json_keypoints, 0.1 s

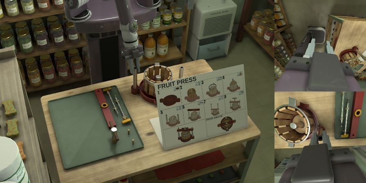R 385 -2 1024, 30 4 -95, 11 -99 0, 19. L 92 411 1136, 0 -1 -100, 99 -14 0, 36. Base. Camera 1646 -447 2173, -68 25 -69, 34 94 1
{"right": {"points": [348.9, -6.2, 1138.6, 382.7, 17.5, 1024.3, 386.9, -21.4, 1024.1]}, "left": {"points": [91.7, 412.1, 1256.0, 119.2, 407.5, 1136.0, 64.1, 415.3, 1135.9]}, "base": [0.0, 0.0, 0.000]}

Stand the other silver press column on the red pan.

{"right": {"points": [349.0, -5.9, 1139.1, 381.7, 27.2, 1024.7, 388.0, -30.6, 1024.6]}, "left": {"points": [91.4, 411.9, 1256.0, 118.9, 407.4, 1136.0, 63.8, 415.2, 1136.0]}}
